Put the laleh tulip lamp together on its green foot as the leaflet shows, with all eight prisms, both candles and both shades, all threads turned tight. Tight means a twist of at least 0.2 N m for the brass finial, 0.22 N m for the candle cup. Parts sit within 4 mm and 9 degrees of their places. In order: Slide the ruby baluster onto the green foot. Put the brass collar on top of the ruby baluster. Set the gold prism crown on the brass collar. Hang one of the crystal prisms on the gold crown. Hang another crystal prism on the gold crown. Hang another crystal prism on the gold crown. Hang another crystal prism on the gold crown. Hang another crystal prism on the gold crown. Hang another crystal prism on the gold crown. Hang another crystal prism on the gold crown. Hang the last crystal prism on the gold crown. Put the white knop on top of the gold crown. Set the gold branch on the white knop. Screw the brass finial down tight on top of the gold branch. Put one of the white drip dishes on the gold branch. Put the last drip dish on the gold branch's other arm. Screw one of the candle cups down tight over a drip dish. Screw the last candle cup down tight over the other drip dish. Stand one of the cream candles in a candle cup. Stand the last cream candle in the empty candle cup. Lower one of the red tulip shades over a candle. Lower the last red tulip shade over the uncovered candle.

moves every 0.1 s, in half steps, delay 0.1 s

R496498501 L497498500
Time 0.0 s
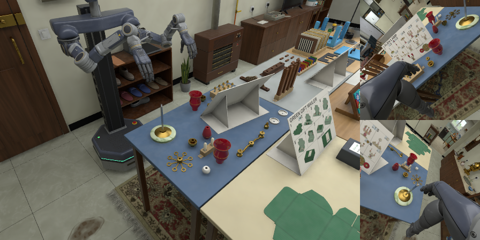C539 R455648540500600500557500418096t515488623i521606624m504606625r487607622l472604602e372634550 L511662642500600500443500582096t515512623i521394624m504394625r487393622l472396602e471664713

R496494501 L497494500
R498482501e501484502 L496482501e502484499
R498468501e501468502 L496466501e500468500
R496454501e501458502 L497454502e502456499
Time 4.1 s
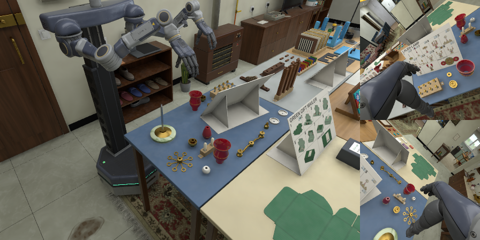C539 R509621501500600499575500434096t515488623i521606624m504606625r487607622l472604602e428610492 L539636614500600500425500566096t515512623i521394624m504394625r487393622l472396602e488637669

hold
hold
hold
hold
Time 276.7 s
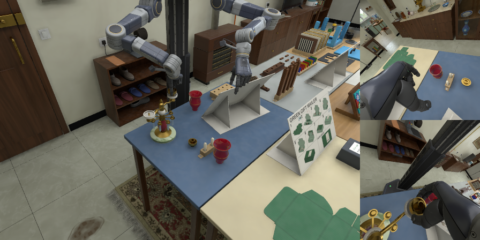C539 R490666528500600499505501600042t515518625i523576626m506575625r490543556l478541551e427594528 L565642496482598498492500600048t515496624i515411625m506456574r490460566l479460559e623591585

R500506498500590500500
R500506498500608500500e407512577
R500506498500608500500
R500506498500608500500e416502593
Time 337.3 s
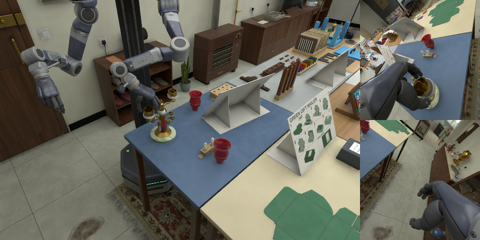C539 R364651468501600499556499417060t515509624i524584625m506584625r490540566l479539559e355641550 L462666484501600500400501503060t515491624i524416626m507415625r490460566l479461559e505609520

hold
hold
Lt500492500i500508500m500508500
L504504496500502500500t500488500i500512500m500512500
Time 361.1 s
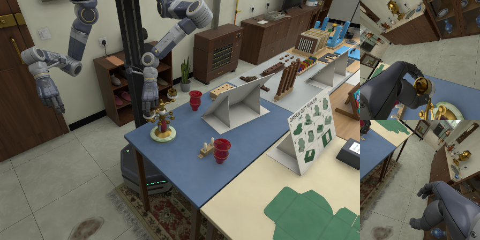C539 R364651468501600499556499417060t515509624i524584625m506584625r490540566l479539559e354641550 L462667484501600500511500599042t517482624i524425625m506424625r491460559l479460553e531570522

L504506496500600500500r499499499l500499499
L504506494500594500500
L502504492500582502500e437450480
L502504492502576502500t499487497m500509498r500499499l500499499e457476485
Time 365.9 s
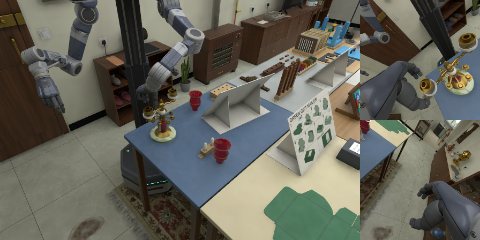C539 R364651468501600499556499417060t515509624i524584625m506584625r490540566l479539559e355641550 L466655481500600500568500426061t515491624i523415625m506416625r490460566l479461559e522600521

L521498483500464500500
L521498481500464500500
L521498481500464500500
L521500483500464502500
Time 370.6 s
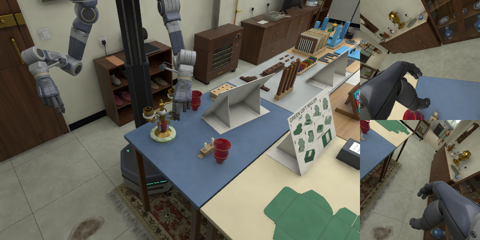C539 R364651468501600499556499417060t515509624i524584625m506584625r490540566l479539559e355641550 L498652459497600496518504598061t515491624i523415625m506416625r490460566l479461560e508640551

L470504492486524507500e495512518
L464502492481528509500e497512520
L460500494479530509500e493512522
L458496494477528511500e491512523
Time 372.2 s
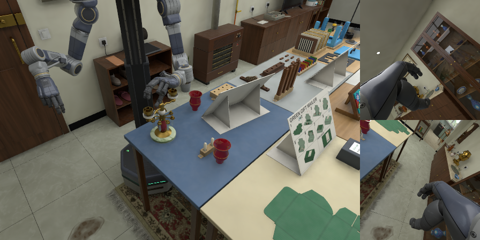C539 R364651468501600499556499417060t515509624i524584625m506584625r490540566l479539559e355641550 L473630452460552425536585539061t515491624i523415625m506416625r490460566l479461560e505648570

L557506489487462517500e475510545
L563522492495460516500e473510547
L564538494503460514500e471508544
L564552496511460513500e472506540
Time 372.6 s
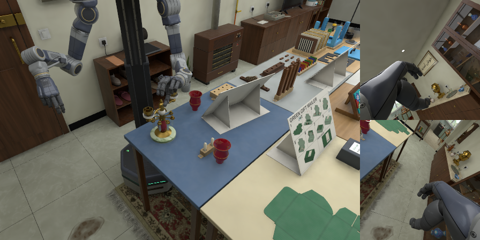C539 R364651468501600499556499417060t515509624i524584625m506584625r490540566l479539559e355641550 L486629451477538410514592536061t515491624i523415625m506416625r490460566l479461560e502650577

L562560494521460509500e478504533
L557560485532464502500
L549548477536472494500e508498494
L540530472537480490500e519496479
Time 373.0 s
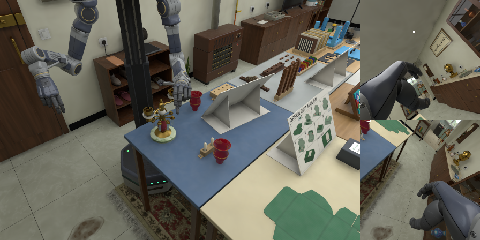C539 R364651468501600499556499417060t515509624i524584625m506584625r490540566l479539559e355641550 L500640450501551414496586551061t515491624i523415625m506416625r490460566l479461560e501650581

L528520474539490486500e526492469
L521512479539494484500
L513510487539498482500
L508510494539502482500
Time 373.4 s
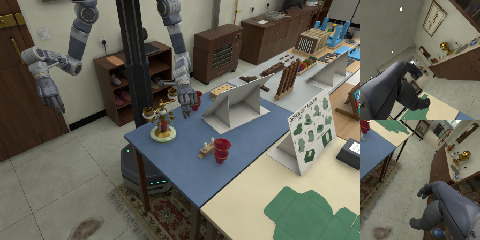C539 R364651468501600499556499417060t515509624i524584625m506584625r490540566l479539559e355641550 L507645446516572433497569573061t515491624i523415625m506416625r490460566l479461560e511647572

L504512502539504480500
L501514510539508480500
L501512516539510482500
L499512520541510486500e528472460
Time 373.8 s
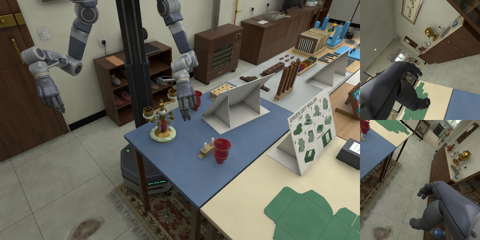C539 R364651468501600499556499417060t515509624i524584625m506584625r490540566l479539559e355641550 L508647448526586455508544589061t515491624i523415625m506416625r490460566l479461560e519642563

L495514522540512494500e532468460
L493514520534510506500e530468466
L489514515527504516500e526472471
L489514511521502519500e521474477
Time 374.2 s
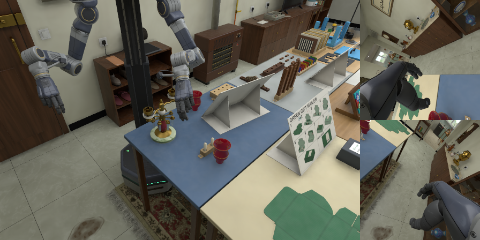C539 R364651468501600499556499417060t515509624i524584625m506584625r490540566l479539559e355641550 L507650454527594479517517597061t515491624i523415625m506416625r490460566l479461560e527636556

L490512507517500521500e519478483
L492508506515496521500e515480485
L492508504511496519500e511484487
L494506500509496519500e511486491
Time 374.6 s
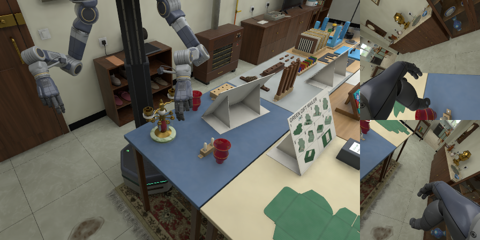C539 R364651468501600499556499417060t515509624i524584625m506584625r490540566l479539559e355641550 L504651457514598490515507599061t515491624i523415625m506416625r490460566l479461560e532631554

L496506500509496515500
L500504500507498510500e504492492
L500504498504498508500
L500504498502498506500
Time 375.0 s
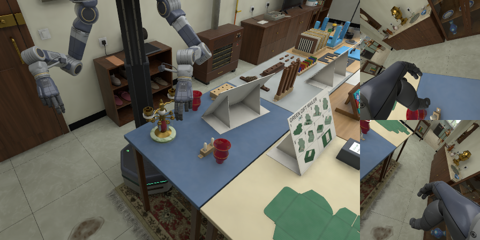C539 R364651468501600499556499417060t515509624i524584625m506584625r490540566l479539559e355641550 L501652459502600498511502599061t515491624i523415625m506416625r490460566l479461560e534628553

Le502496494
hold
L504504494
hold
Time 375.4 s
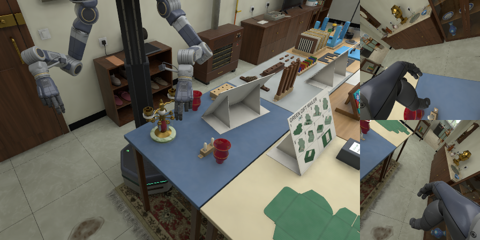C539 R364651468501600499556499417060t515509624i524584625m506584625r490540566l479539559e354641550 L501652459499600498510502599061t515491624i523415625m506416625r490460566l479461560e535628553

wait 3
L504504496
hold
hold
L518520503502494500500t500498500i500502500m500502500
L533538510502486500500t500489500i500511500m500510500
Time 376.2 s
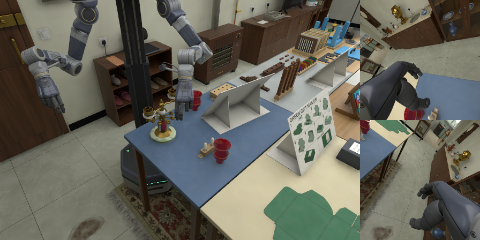C539 R364651468501600499556499417060t515509624i524584625m506584625r490540566l479539559e354641550 L501652459499600498510502600060t515491624i523415625m506416625r490460566l479461560e535628553

L551554517500480500500t500488500i500512500m500512500
L565566522500474500500t500489500i500512500m500512500
L569574522502470500500t500491500i500504500m500506500
L569576522502470500500t500498500i500504500m500506500
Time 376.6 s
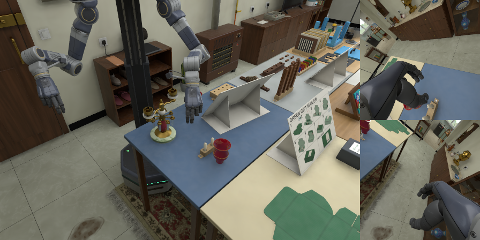C539 R364651468501600499556499417060t515509624i524584625m506584625r490540566l479539559e354641550 L513664464499600499492501600036t515479624i523428625m506428626r490460566l479461560e533634561

L569576522502470498500t500498500i500504500e475530547
L571576524502468498500i500501500m500501499e473526545
L569576524502470500500t500494499i500502500m500503499r500499499l500500499
L567576522502470500500t500499500i501500500m500501500r499500500l501500500
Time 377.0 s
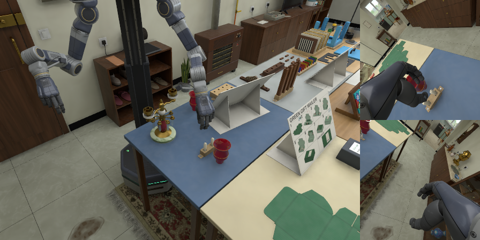C539 R364651468501600499556499417060t515509624i524584625m506584625r490540566l479539559e354641550 L528679470500600499468500595029t515476624i523431625m506432625r490460566l479461560e529639570

L565576520502470500500t500495499i500503500m500504500r500500499l500500499
L559576519502474500500t500500501i500501500m500499500r500500501l500500501
L543568513502478498500
L528554506500484498500
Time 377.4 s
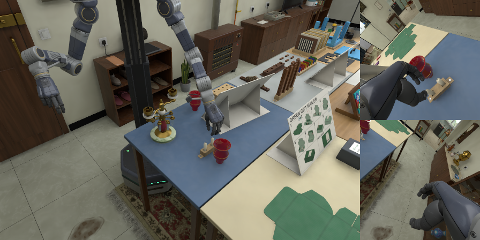C539 R364651468501600499556499417060t515509624i524584625m506584625r490540566l479539559e355641550 L541695476499600501448499586024t515473624i524433625m506434625r490460566l479461560e525642574

L514532501500492500500t500501500
hold
Ll500500499
hold
L502510496
hold
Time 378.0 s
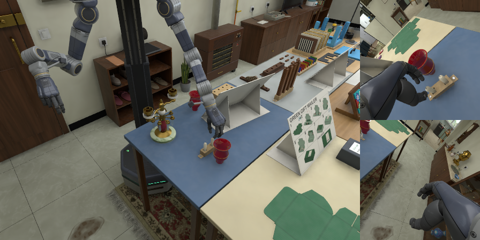C539 R364651468501600499556499417060t515509624i524584625m506584625r490540566l479539559e355641550 L543699477500600500443500582026t515474625i524433625m506433625r490460566l478461560e524643573

L502520496
L502538496
L502556496
L502566494
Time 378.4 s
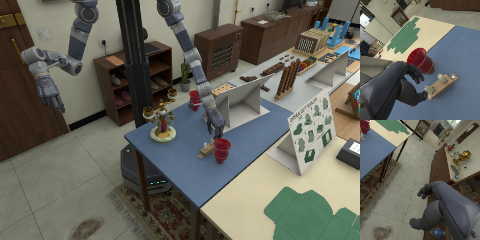C539 R364651468501600499556499417060t515509624i524584625m506584625r490540566l479539559e355641550 L543702477500600500443500582026t515474625i524433625m506433625r490460566l478461559e524643573

L502566494e483510511
L502560496e485510513
L502546496
L502526496
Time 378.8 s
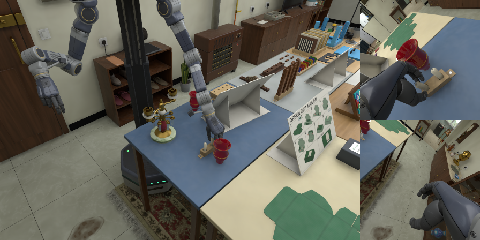C539 R364651468501600499556499417060t515509624i524584625m506584625r490540566l479539559e355641550 L544714477500600500443500582026t515474625i524433625m506433625r490460566l478461559e524642570

hold
hold
L502510494
Lt500494500i500508500m500508500
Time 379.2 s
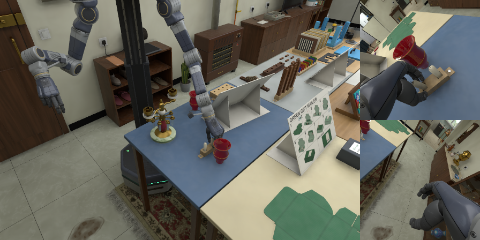C539 R364651468501600499556499417060t515509624i524584625m506584625r490540566l479539559e355641550 L544716477500600500443500582026t515474625i524433625m506433625r490460566l478461559e523642569

L500510494i500510500m500510500
L500508494i500505500m500504500
Lt500495500i500505500m500504500
Lt500495500
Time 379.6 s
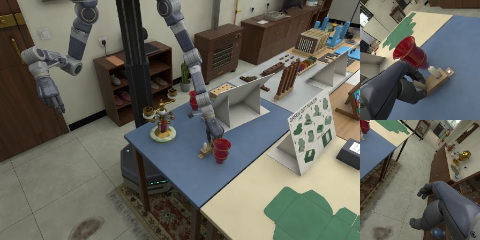C539 R364651468501600499556499417060t515509624i524584625m506584625r490540566l479539559e355641550 L543716477500600500443500582013t515468625i524440625m506440625r490460566l478461559e523642569

Lt500498499i500501500m500501500
Lt501494498i499502499m500502499r500500498
Lt501489496i499504498m500504498r500500497l501500497
L502510494t501488496i499506498m500505497
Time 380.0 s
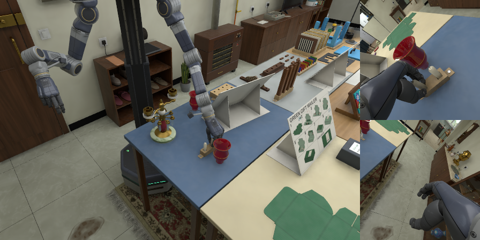C539 R364651468501600499556499417060t515509624i524584625m506584625r490540566l479539559e355641550 L543716477500600500443500582010t515466624i524441625m506441625r490460566l478461559e523642569

L502508494t501488496i499507497m499506497r500500497
L502492496i499507498r500500497l501499497
L502470496
L500454498502508500500r500500497
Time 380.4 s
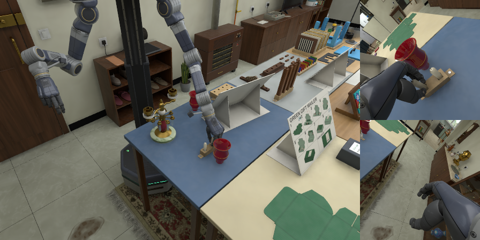C539 R364651468501600499556499417060t515509624i524584625m506584625r490540566l479539559e355641550 L543713477500600500443500582008t515465624i524442625m506442625r490460562l479460555e523642570

L498444500502520500500r500500497l500500498
L492444506500530500500
L485446511500536500500r500499497l500500498e491510554
L479450517502538500500e491510552
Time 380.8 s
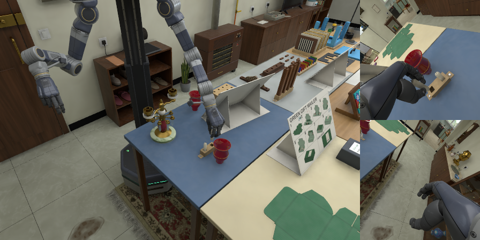C539 R364651468501600499556499417060t515509624i524584625m506584625r490540566l479539559e355641550 L542701478501600500454500589007t515465624i524443625m506442625r491460559l479460553e524643576

L475454523502538502500e485512549
L468460526502538502500t500489497r499499499l500499499e479512547
L468462528502536502500
L466464530502536502500
